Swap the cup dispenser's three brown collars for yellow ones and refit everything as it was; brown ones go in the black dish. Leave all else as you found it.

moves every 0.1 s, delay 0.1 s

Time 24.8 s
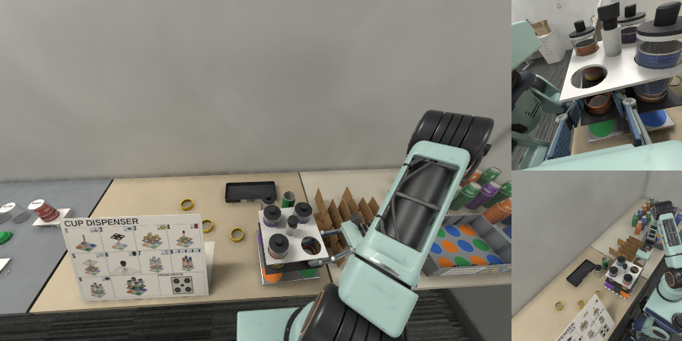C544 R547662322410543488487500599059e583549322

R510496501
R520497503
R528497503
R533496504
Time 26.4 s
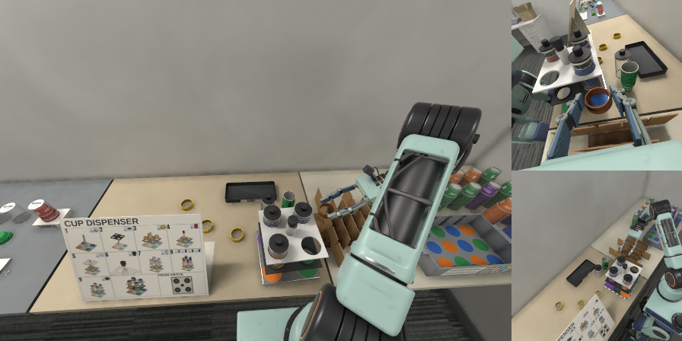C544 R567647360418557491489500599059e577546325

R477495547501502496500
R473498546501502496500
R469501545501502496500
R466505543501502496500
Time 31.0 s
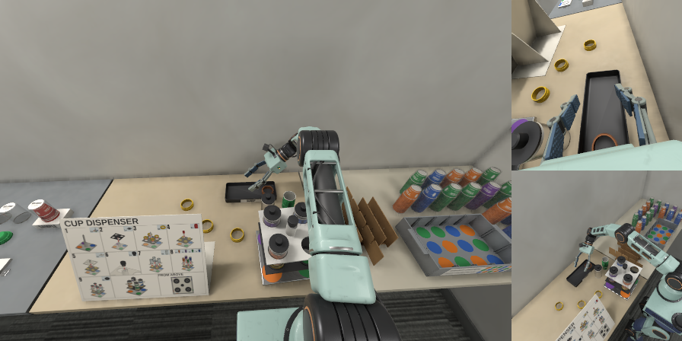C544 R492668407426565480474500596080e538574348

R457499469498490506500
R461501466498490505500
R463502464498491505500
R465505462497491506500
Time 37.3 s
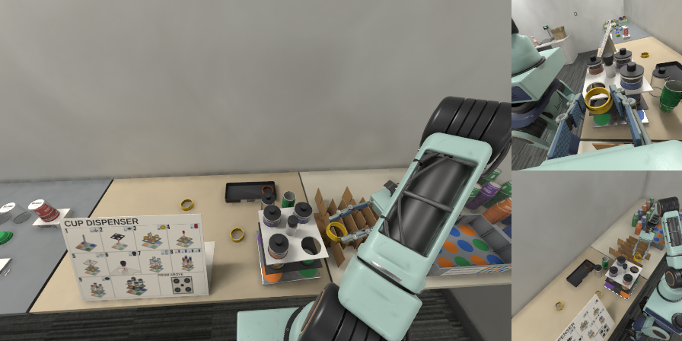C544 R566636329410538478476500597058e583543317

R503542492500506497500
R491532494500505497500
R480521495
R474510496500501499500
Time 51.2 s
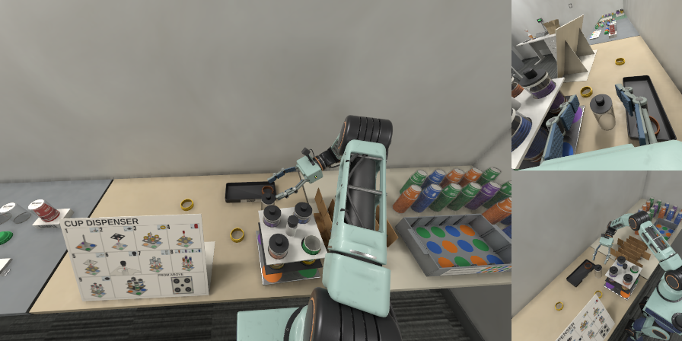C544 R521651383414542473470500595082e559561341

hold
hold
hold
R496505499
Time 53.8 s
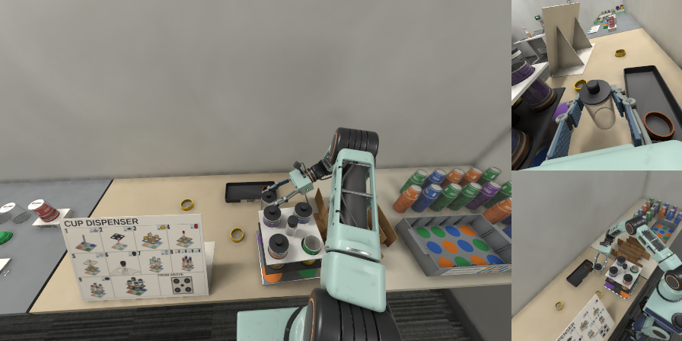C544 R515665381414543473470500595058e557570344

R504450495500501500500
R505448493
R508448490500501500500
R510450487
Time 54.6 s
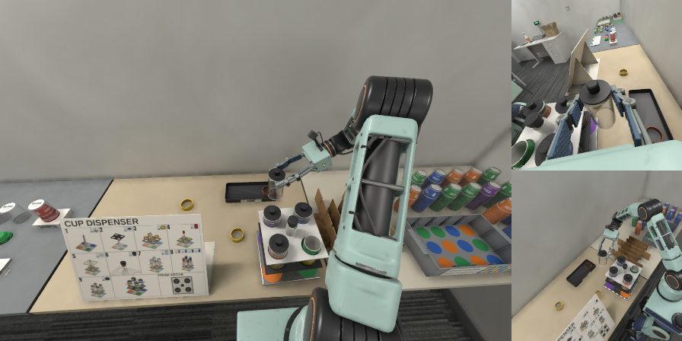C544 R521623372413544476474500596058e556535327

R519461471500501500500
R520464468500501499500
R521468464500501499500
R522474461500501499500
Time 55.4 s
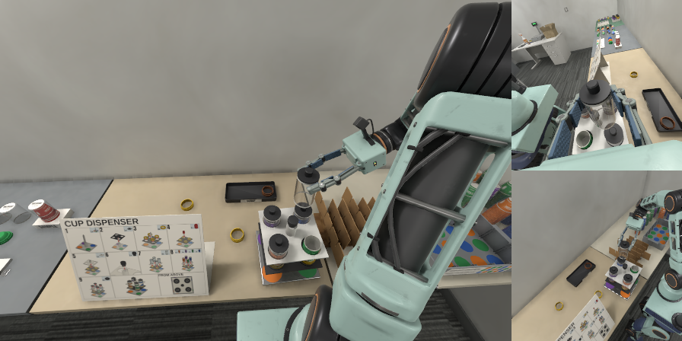C544 R539597342414547482479500598058e555513299

R515525461499503501500
R511536468499503502500
R506541480499502503500
R504539489499502502500
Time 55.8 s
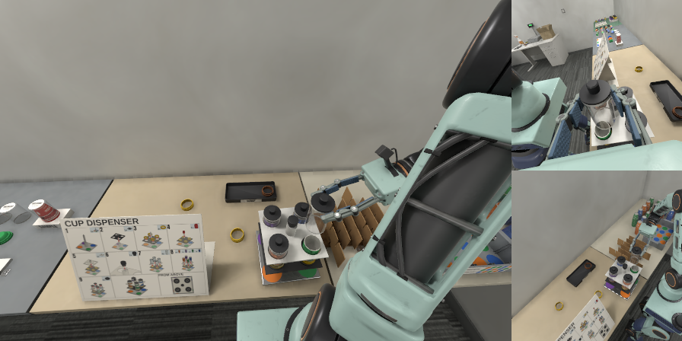C544 R545606325412545487485499599058e559512296

R502530496499501501500
R500519499
R500509500
R500503500
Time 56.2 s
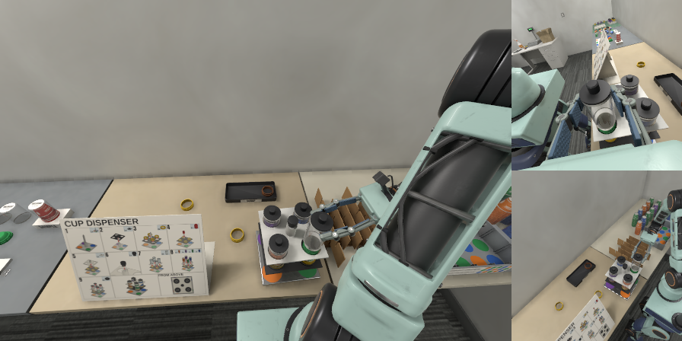C544 R546619322410542488487500599058e566518302

R500500500500500500500
R500500500
hold
hold
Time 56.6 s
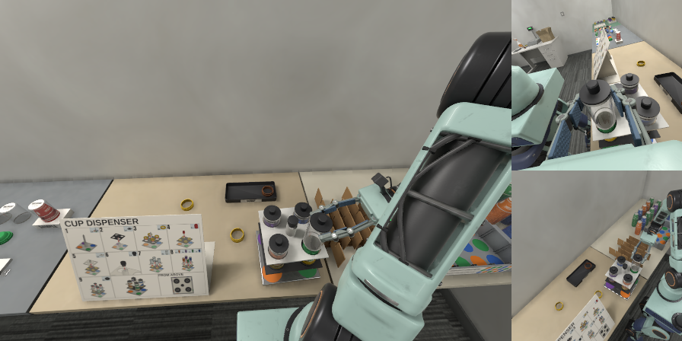C544 R546620322410542488486500599058e566519303

R501501499
R501503499
R500505500
R500505500
R500505500
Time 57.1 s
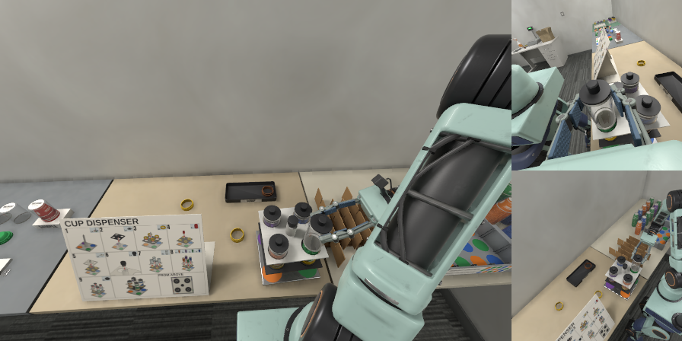C544 R546621322410542488487500599058e567519303

R500506500
R499506500
R499505500
R499505500
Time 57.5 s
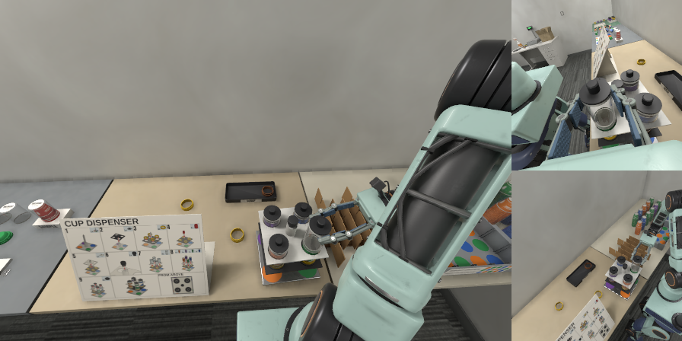C544 R546624322410542488486500599058e568521305

R500506500
R500506500
R500505500
R500505500
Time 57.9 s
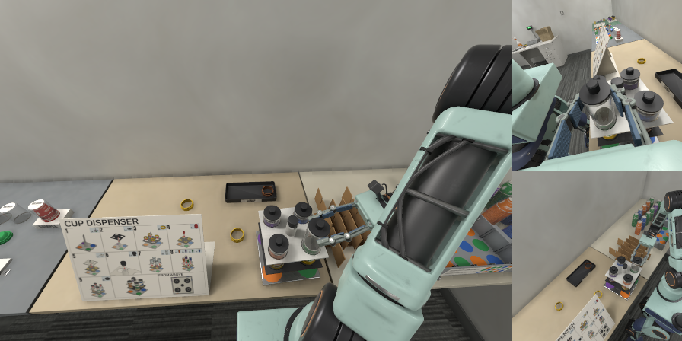C544 R546626322410542488486500599058e569522306

hold
hold
hold
R500508500
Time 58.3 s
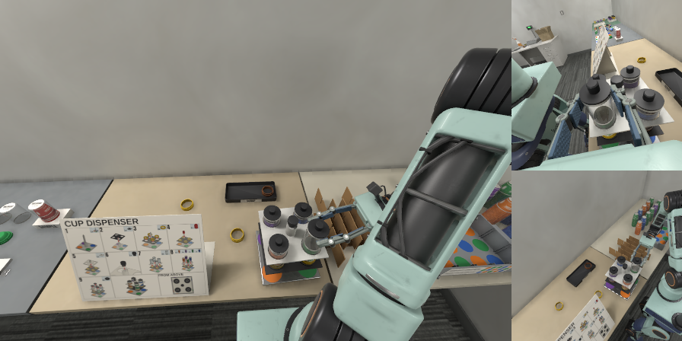C544 R546628322410542488486500599058e569523307

R500517500
R501524500
R501527500
R500522501
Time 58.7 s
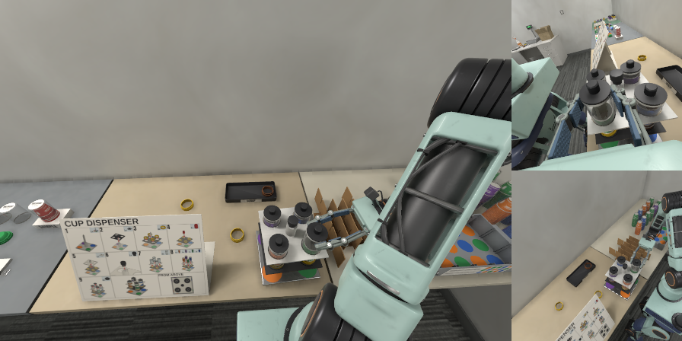C544 R546634322410542488486500599058e572527310

R500515501
R500507500
hold
hold
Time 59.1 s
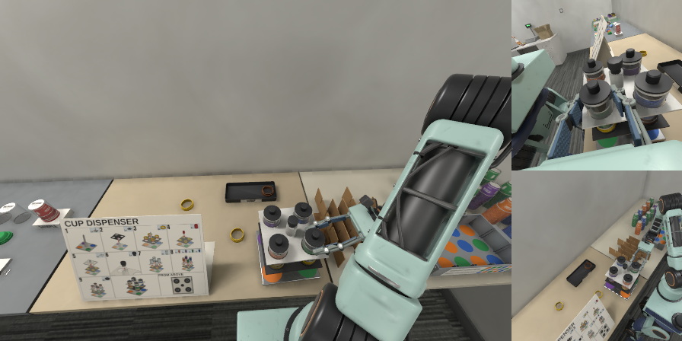C544 R546641322410542488486500599058e575532313

R500500500
hold
R500503500
R500505500
hold
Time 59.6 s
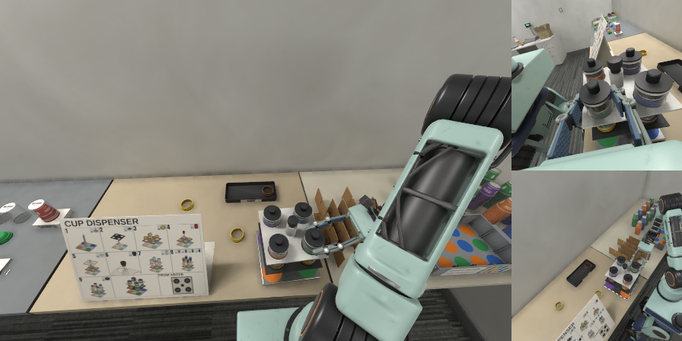C544 R546641322410543488486500599058e575532313

hold
hold
R500501500
R500503500
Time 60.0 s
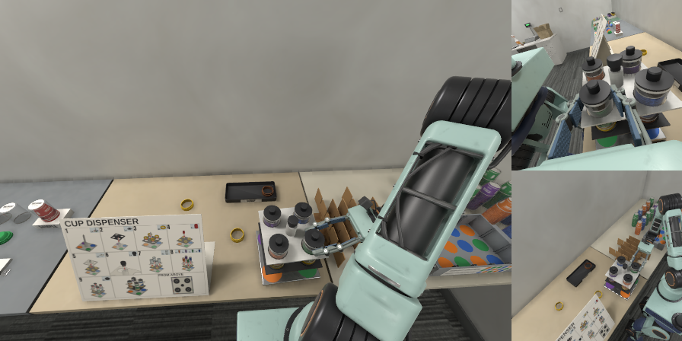C544 R546642322410543488487500599058e576533314

R500503500
R500502500500500500518
hold
hold
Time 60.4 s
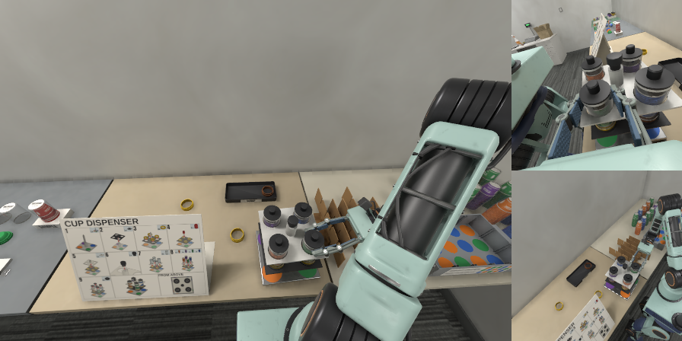C544 R546643322410542488486500599058e576533314

hold
hold
hold
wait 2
R510496501
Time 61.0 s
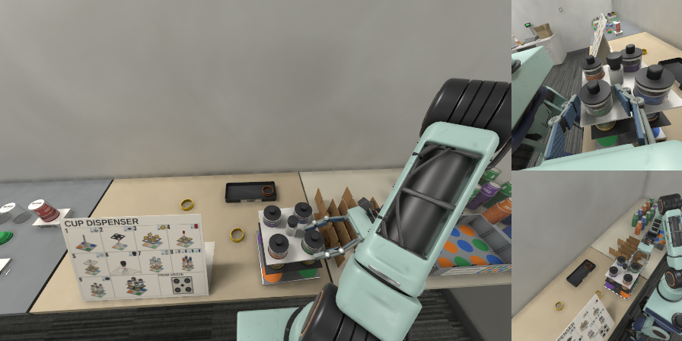C544 R546643322410542488486500599076e576534314

R520491502500500499506
R530486504500501499500
R535484509500502500500
R533488522500503500500
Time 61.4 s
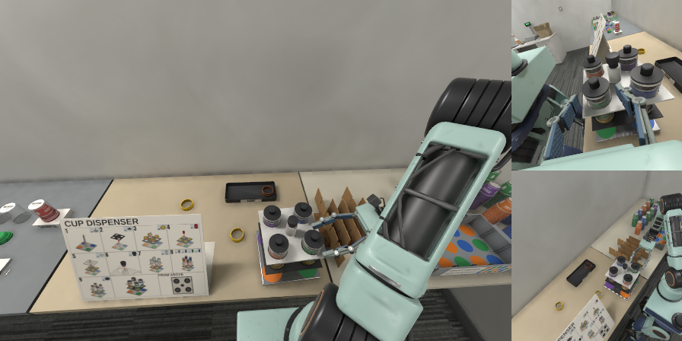C544 R553640323411543488487500599083e577533313

R524493536500505500500
R508498546500506500500
R494502546500507501500
R484504537500506501500
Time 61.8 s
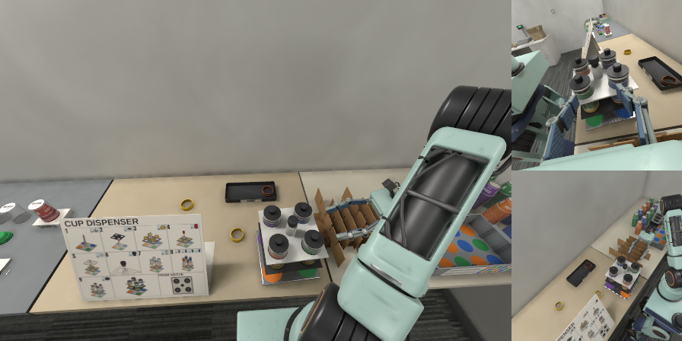C544 R564636337410544494493500600082e580536314

R479505524501505501500
R475506513e489499507
R474508505
R474508501500501500500
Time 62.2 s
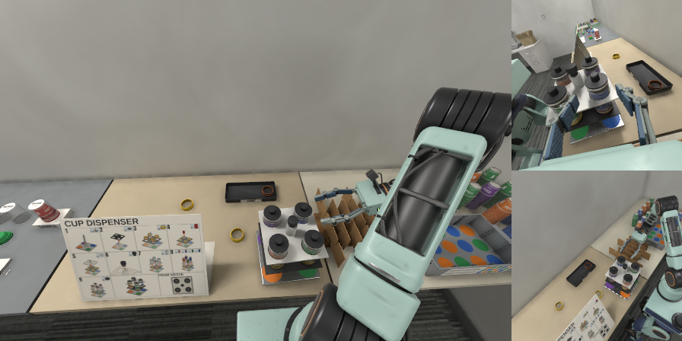C544 R555638348409542500500500600082e577538318

R476508500
R478507500
R483505501
R491503500
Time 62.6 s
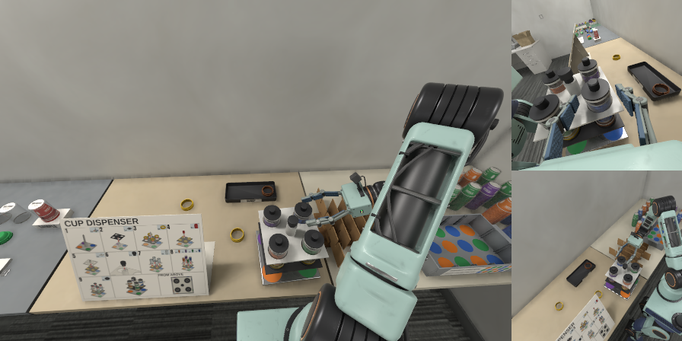C544 R545642349409542501501500600082e573537320

hold
R500500500
hold
hold
R500502500
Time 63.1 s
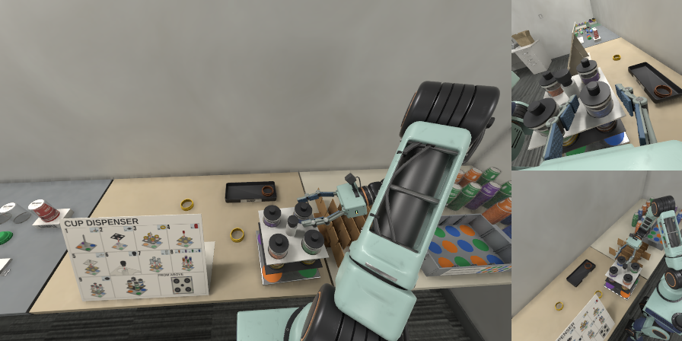C544 R542642349409542501501500600082e572536320

R500503500500500500470
hold
R501501500
hold
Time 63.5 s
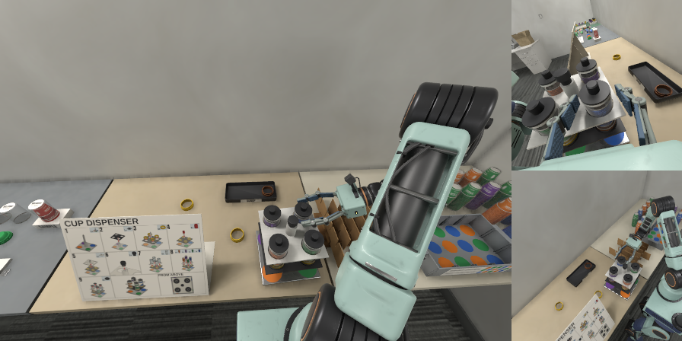C544 R542643349409542501501500600080e572537320

hold
hold
hold
hold
R500490499
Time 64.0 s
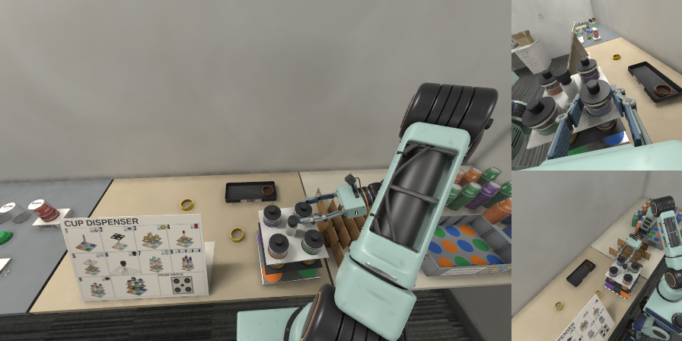C544 R543643349409542501501500600058e573537320

R499478499
R499470499
R500466500
R500464500
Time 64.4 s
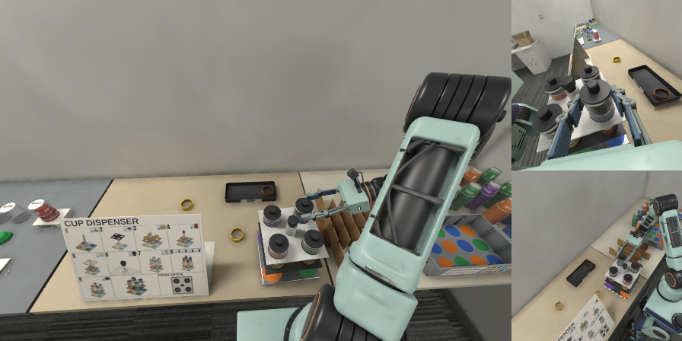C544 R543635348410543501501500600058e570531317

R499463500
R499465502
R498470506500498501500
R492479520500497501500
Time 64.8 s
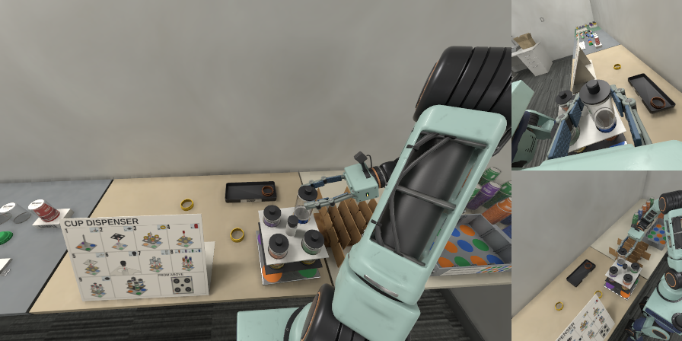C544 R543620349410543501501500600058e565522309

R484488535500496501500
R479503542500496501500
R477517544500496501500
R478531540500497501500
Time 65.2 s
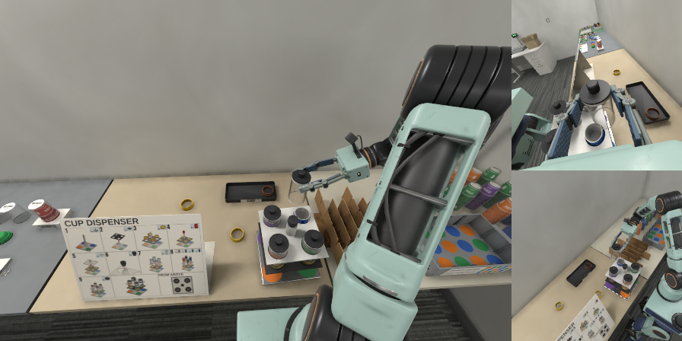C544 R538614359410542496495500600058e562525314

R481540533501498500500
R484547525501498500500
R486551520501498500500
R490554514501498499500
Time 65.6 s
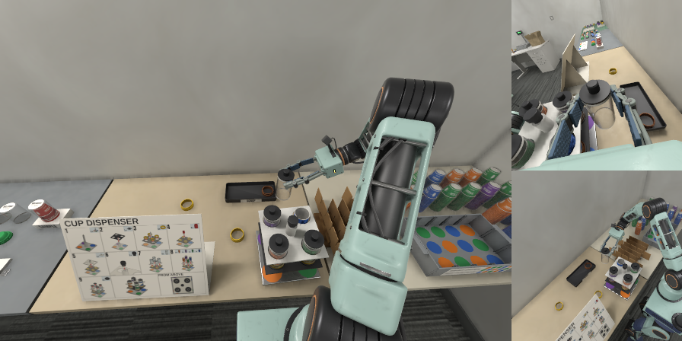C544 R528630376410541489489500599058e562539328

R493555509501498499500
R495553506500498499500
R497548504500498499500
R499538501
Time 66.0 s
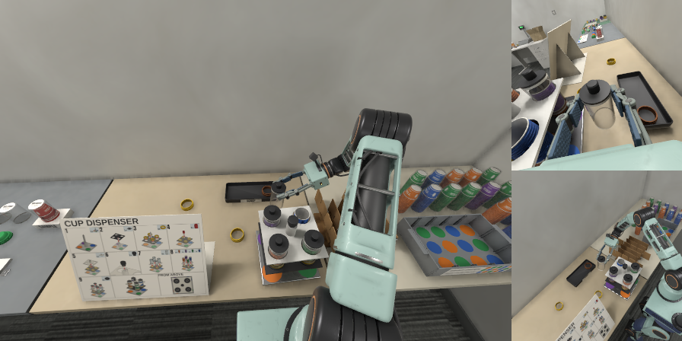C544 R525653380410541486484500599058e564558338

R500530500
R501522500
R500517500e497512504
R500509500
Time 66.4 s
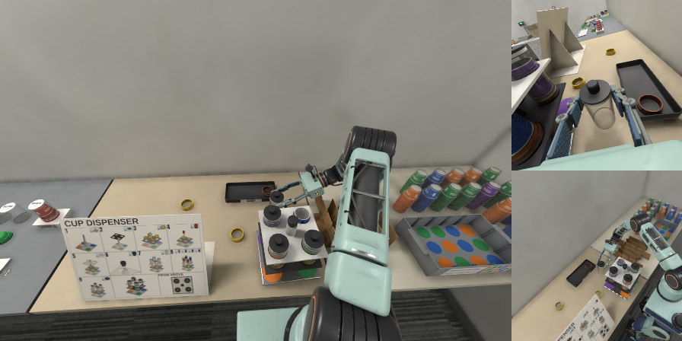C544 R524667381410542485483500599058e565569341

hold
hold
R500500500500500500500
hold
hold
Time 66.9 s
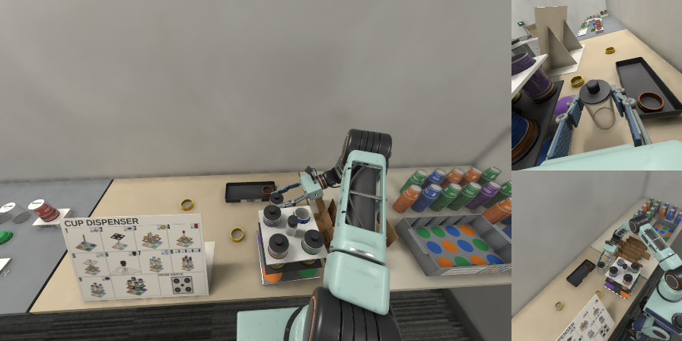C544 R524669381410542485484500599058e564571342

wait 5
R500500500500500500518
hold
hold
hold
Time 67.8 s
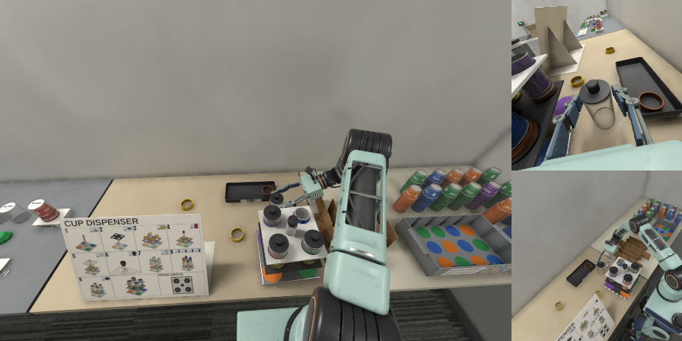C544 R524669381410542485484500599072e564570342

hold
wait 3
R509497501500500499500
R520493503
R531486505
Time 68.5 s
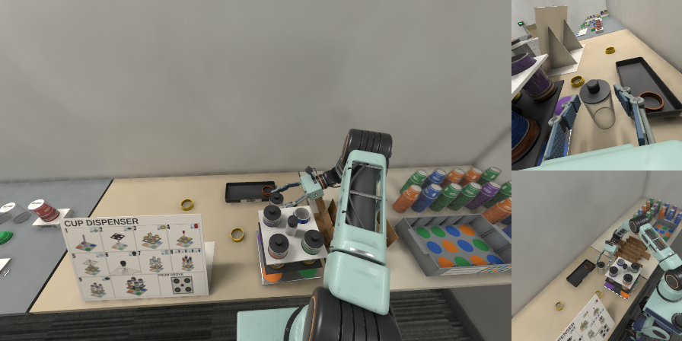C544 R525669381411542485484500599076e565570342

R537480506500502500500
R539471506500504499500
R537464503500506499500
R531458496500506499500
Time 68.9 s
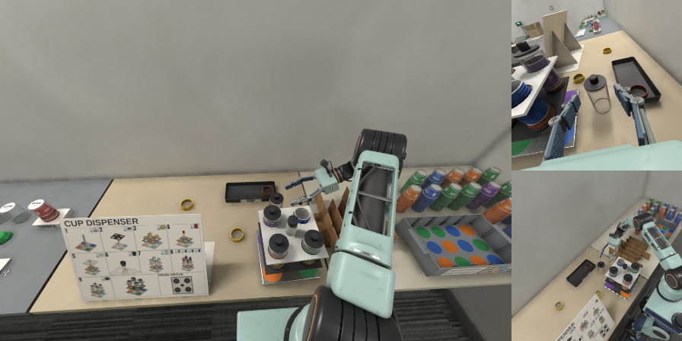C544 R540660383411543488487500599076e570568338

R526455487500505500500
R520459476500504500500
R515465465500503501500
R510475456500503501500
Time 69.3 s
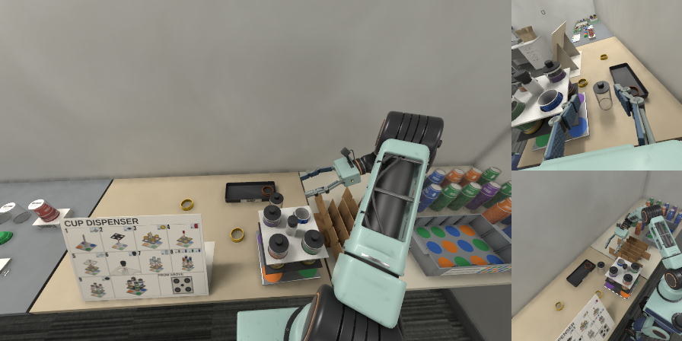C544 R552642378410544495495500600076e574552330

R506486451500502501500
R501496451499501501500e499478483
R497504457499501501500e499487489
R491510467
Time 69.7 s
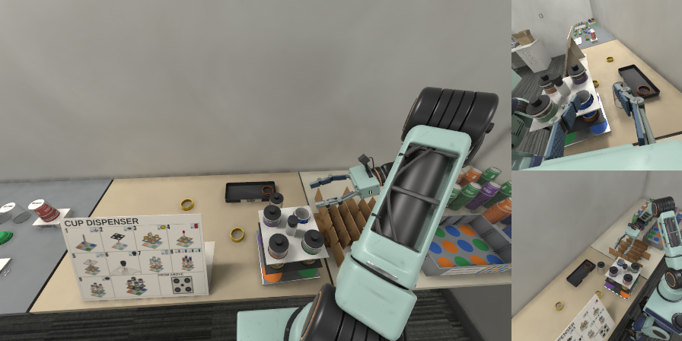C544 R555634359410543500500499600076e574538320

R486513480500500501500
R481515492
R480515498
R481513500
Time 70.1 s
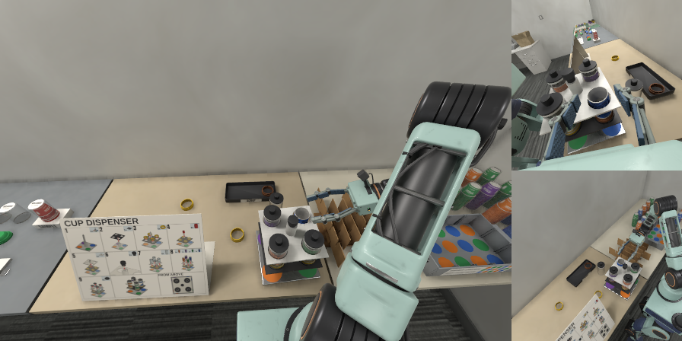C544 R549639349409542501501499600076e574536319

R485510500
R492506500
hold
hold
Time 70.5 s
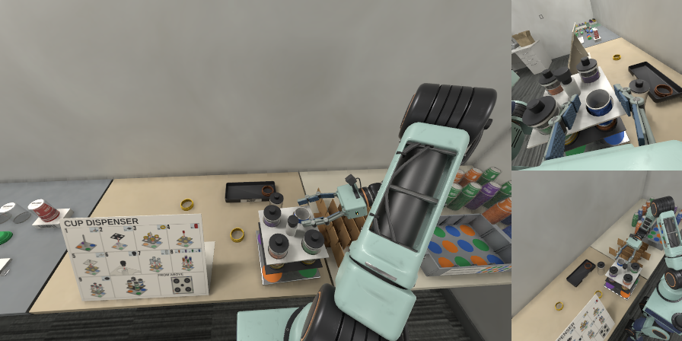C544 R543643348409542501501500600076e573537321

R500501500
R500501501500500500472
R500501501
hold
hold
